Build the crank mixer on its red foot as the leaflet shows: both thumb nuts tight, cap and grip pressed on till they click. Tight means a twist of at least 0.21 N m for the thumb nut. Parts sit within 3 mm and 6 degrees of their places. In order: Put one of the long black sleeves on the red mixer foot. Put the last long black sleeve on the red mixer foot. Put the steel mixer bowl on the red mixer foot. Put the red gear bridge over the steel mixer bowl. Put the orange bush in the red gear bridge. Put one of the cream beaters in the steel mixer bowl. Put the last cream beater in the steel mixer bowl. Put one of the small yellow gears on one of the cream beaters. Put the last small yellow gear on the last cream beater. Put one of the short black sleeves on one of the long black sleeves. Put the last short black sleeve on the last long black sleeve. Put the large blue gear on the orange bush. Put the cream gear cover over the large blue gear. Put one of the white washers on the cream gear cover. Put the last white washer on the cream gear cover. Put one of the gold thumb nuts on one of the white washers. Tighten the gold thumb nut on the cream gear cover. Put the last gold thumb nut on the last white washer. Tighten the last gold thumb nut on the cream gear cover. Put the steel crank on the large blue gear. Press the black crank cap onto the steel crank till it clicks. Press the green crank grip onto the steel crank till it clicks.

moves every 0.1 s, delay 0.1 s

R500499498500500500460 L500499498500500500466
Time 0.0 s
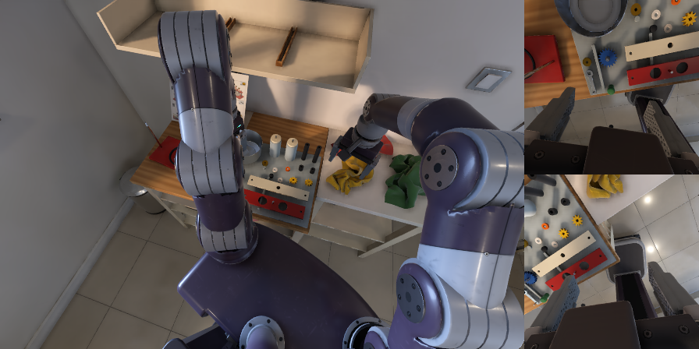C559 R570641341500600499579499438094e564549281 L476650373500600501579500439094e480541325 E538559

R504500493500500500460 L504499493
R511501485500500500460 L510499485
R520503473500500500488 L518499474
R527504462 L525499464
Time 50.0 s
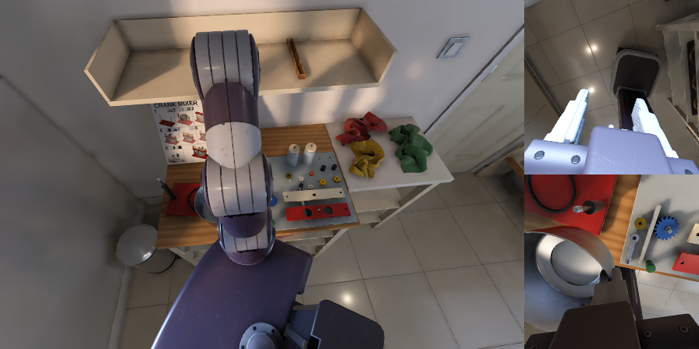C558 R480668338492599494587510548003e488544323 L404651208499600500540500592060e439535203 E433558

R467511506500490501500
R473511506499492502500
R477510506499493502500
R475514509500492502500
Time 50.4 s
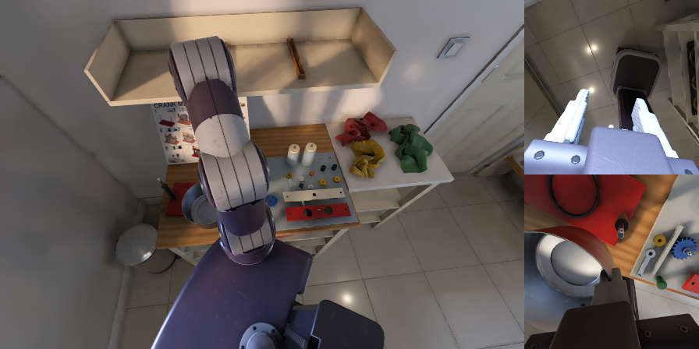C558 R468674340492599493580511559003e479549328 L404651208499600500540500592060e440535203 E433558

R472518511500492502500e477520517 Le501500500
R474517512500494501500e480519516
R480515513500496501500e485517513
R483515518500497502500e495509505 Le496498501
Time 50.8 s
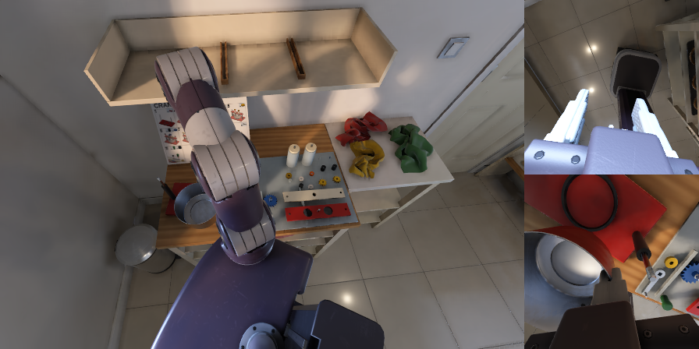C558 R458682345493599492574511566003e470557334 L404651208499600500540500592060e440535203 E433558

R484517525e490521520 Le496497501
R485520535
R487522541
R489519539
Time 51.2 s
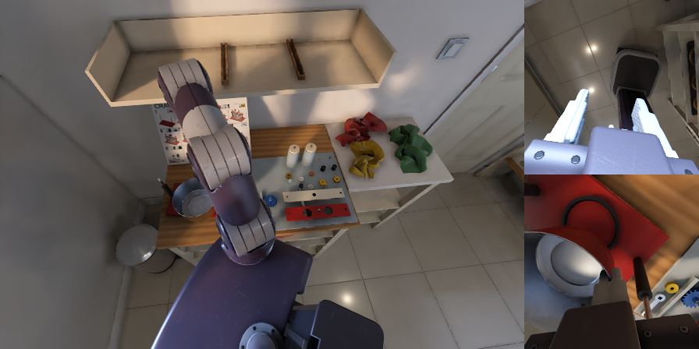C558 R451691358492599491573512567003e466568344 L404652208499600500540500592060e439535203 E433558

R492514531
R496510518
R498507509
R499503503
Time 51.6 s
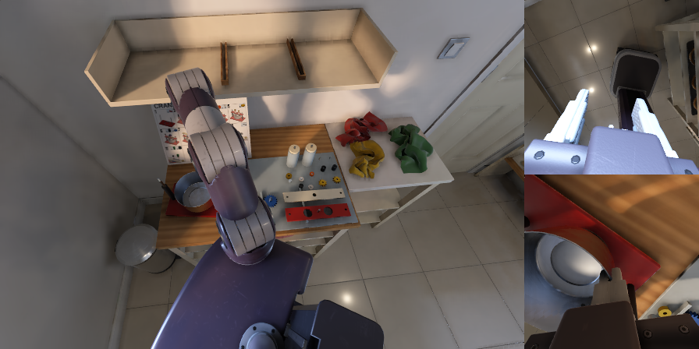C558 R449697367492599492573511567003e465575349 L404652208499600500540500592060e439535203 E433558

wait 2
R501498499
hold
R501500499
R501502499499500501500
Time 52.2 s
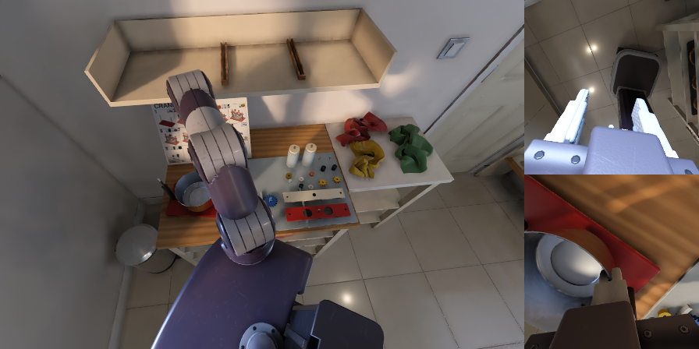C558 R449698368492599492573511567003e465576349 L404652208500600500540500592060e439535203 E433558

R501503499
R500503499
R500503499
R500503499
